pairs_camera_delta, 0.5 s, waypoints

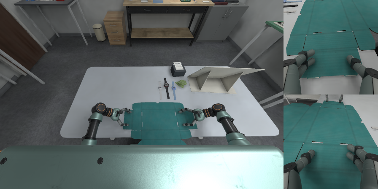R 320 184 738, -80 34 50, -9 -88 46, 80, tips 0 -49 145, 12 48 147, -12 48 147. L -106 184 737, 71 39 59, -9 88 -47, 80, tips 0 49 145, 12 -47 147, -12 -48 146. Base. Head 0 57. Camera 741, 0 -54 -84

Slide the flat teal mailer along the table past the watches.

R: position x=+20 y=+5 z=+4 rotation rx=-0.2 ry=+0.5 rz=-0.2 grip=-4 thumb thumb_x=+0 thumb_y=+1 thumb_z=+0 index index_x=+0 index_y=+0 index_z=+0 middle middle_x=+0 middle_y=-5 middle_z=+0 | L: position x=+18 y=+6 z=+6 rotation rx=+0.0 ry=-0.6 rz=-0.4 grip=+1 thumb thumb_x=+0 thumb_y=-1 thumb_z=+0 index index_x=+0 index_y=+0 index_z=+0 middle middle_x=+0 middle_y=-3 middle_z=+0 | base forward=+1 left=+16 turn_left=+0.0
